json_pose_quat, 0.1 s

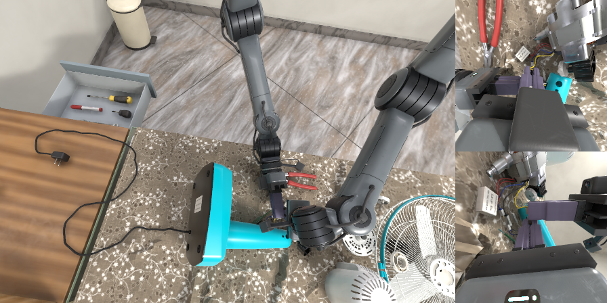R 391 -19 805, 94 22 -26, 25 7 96, 6. L 395 12 815, -24 9 -97, 97 6 -24, 6. Base. Camera 506 -211 1476, -41 3 -91, -8 99 7
{"right": {"position": [0.391, -0.019, 0.805], "rotation": [0.380, 0.492, 0.624, 0.473], "gripper": 0.006}, "left": {"position": [0.395, 0.012, 0.815], "rotation": [0.122, -0.684, -0.718, 0.050], "gripper": 0.006}, "base": [0.000, 0.000, 0.000]}

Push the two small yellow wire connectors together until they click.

{"right": {"rotation": [0.379, 0.493, 0.624, 0.473], "gripper": 0.000}, "left": {"position": [0.395, 0.012, 0.816], "gripper": 0.020}}
